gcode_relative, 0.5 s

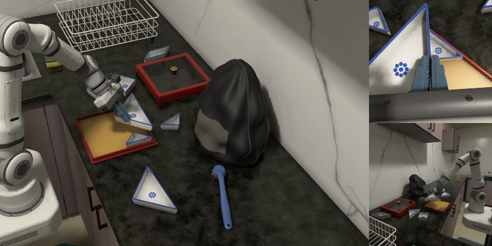R 475 93 102, 43 -48 -77, -73 -68 1, 3. Base. Camera 74 -1092 1166, 36 66 -66, 89 -45 3

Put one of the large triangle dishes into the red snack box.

G91 G1 X0.1 Y7.6 Z-19.3 A0.1 B0.0 C0.2 S0.3
